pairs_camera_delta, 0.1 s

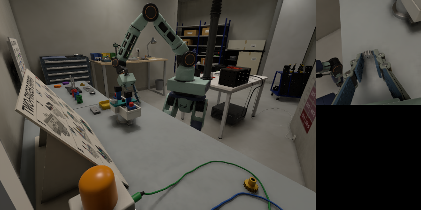R -132 -23 892, 42 87 -24, -79 23 -57, 26. Base. Camera 349, 1 -92 -38

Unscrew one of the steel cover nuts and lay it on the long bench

position x=+0 y=+0 z=+0 rotation rx=+0.1 ry=+0.0 rz=+0.0 grip=-26 | base forward=+0 left=+0 turn_left=+0.0
